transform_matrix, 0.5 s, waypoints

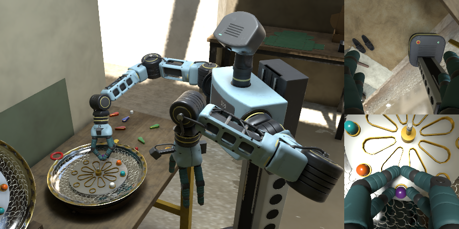R 538 -179 88, 8 43 -90, 98 -18 0, 0, tips 19 -8 130, 19 5 130, -19 14 131, -19 -17 131. L 352 324 335, 0 0 -100, 0 -100 0, 112, tips 19 66 131, 19 -66 131, -19 -66 131, -19 66 131. Base. Camera 567 944 919, -24 -83 -50, -96 27 1
right matrix: 0.164 0.983 0.080 0.538 0.884 -0.182 0.430 -0.179 0.438 0.000 -0.899 0.088; gripper: 0.000; thumb: 0.019 -0.008 0.130; index: 0.019 0.005 0.130; middle: -0.019 0.014 0.131; ring: -0.019 -0.017 0.131
left matrix: 1.000 0.000 -0.003 0.352 0.000 -1.000 -0.001 0.324 -0.003 0.001 -1.000 0.335; gripper: 0.112; thumb: 0.019 0.066 0.131; index: 0.019 -0.066 0.131; middle: -0.019 -0.066 0.131; ring: -0.019 0.066 0.131
base: 0.000 0.000 0.000

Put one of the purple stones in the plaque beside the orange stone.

right matrix: 0.164 0.983 0.081 0.538 0.884 -0.182 0.430 -0.179 0.438 0.001 -0.899 0.085; thumb: 0.019 -0.007 0.130; index: 0.019 0.002 0.129; middle: -0.019 0.008 0.129; ring: -0.019 -0.012 0.129
left matrix: 1.000 0.000 -0.002 0.352 0.000 -1.000 -0.001 0.324 -0.002 0.001 -1.000 0.335
